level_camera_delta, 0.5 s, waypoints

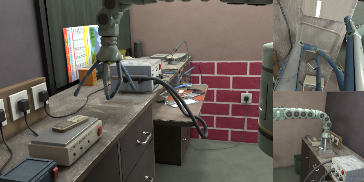R -119 293 1062, -6 100 -2, 45 1 -89, 15, tips 0 -19 191, 122 -40 179, 2 2 190, -12 16 192, -122 -40 179. Camera 361, -1 25 97, 100 5 0

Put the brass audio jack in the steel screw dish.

R461506403497531503485t500504499i500500500m500500500r504495498l500500500
